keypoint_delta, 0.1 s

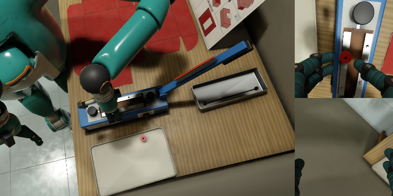R -361 546 50, -23 88 -42, 52 48 71, 126, tips 0 -75 146, 12 74 147, -12 74 147. L -145 714 224, 1 100 -1, -28 1 96, 31, tips 0 25 146, 12 -23 146, -12 -23 146. Base. Camera 829, -4 94 34, 100 5 0

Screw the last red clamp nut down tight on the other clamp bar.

R500500500 L509495491482500497520500506t500500500i500499500m500500500 B500500500
